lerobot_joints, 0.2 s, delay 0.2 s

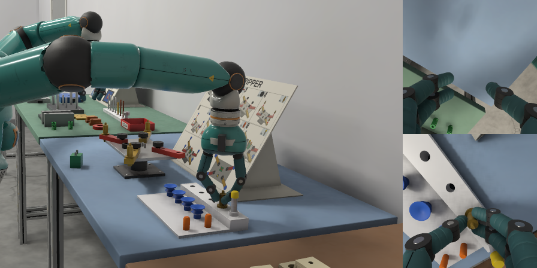R joints 127 81 -104 72 111 -83 39, 590 -424 900, 1 1 -100, 90 -43 0, 3, tips 0 -11 146, 12 11 147, -12 9 146. L joints 134 104 -81 121 -64 101 -94, 392 335 1005, 0 0 -100, -78 -63 0, 41, tips 0 30 145, 12 -29 146, -12 -29 146. Torso joints 366. Base. Camera 250 -1367 1217, 29 94 -19, 96 -29 5
{"right_j1.pos": 127.4, "right_j2.pos": 81.1, "right_j3.pos": -104.1, "right_j4.pos": 71.7, "right_j5.pos": 111.0, "right_j6.pos": -82.6, "right_j7.pos": 39.5, "right_grip.pos": 2, "right_thumb_x.pos": 0.0, "right_thumb_y.pos": -10.5, "right_thumb_z.pos": 145.6, "right_index_x.pos": 11.5, "right_index_y.pos": 10.5, "right_index_z.pos": 146.9, "right_middle_x.pos": -11.5, "right_middle_y.pos": 8.9, "right_middle_z.pos": 146.3, "left_j1.pos": 133.9, "left_j2.pos": 104.5, "left_j3.pos": -81.2, "left_j4.pos": 120.6, "left_j5.pos": -64.4, "left_j6.pos": 100.8, "left_j7.pos": -93.9, "left_grip.pos": 33, "left_thumb_x.pos": 0.0, "left_thumb_y.pos": 29.8, "left_thumb_z.pos": 145.3, "left_index_x.pos": 11.5, "left_index_y.pos": -28.8, "left_index_z.pos": 146.2, "left_middle_x.pos": -11.5, "left_middle_y.pos": -28.5, "left_middle_z.pos": 146.4, "t1.pos": 366.4, "forward.pos": 0.0, "left.pos": 0.0, "turn_left.pos": 0.0}

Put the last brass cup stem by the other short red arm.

{"right_j1.pos": 128.9, "right_j2.pos": 81.2, "right_j3.pos": -103.1, "right_j4.pos": 70.8, "right_j5.pos": 110.9, "right_j6.pos": -85.3, "right_j7.pos": 39.3, "right_grip.pos": 0, "right_thumb_x.pos": 0.0, "right_thumb_y.pos": -5.5, "right_thumb_z.pos": 143.9, "right_index_x.pos": 11.5, "right_index_y.pos": 4.5, "right_index_z.pos": 144.9, "right_middle_x.pos": -11.5, "right_middle_y.pos": 6.5, "right_middle_z.pos": 145.2, "left_j1.pos": 133.9, "left_j2.pos": 104.5, "left_j3.pos": -81.2, "left_j4.pos": 120.6, "left_j5.pos": -64.4, "left_j6.pos": 100.8, "left_j7.pos": -93.9, "left_grip.pos": 33, "left_thumb_x.pos": 0.0, "left_thumb_y.pos": 29.3, "left_thumb_z.pos": 145.8, "left_index_x.pos": 11.5, "left_index_y.pos": -29.0, "left_index_z.pos": 146.2, "left_middle_x.pos": -11.5, "left_middle_y.pos": -27.9, "left_middle_z.pos": 146.7, "t1.pos": 366.4, "forward.pos": 0.1, "left.pos": 0.0, "turn_left.pos": 0.0}
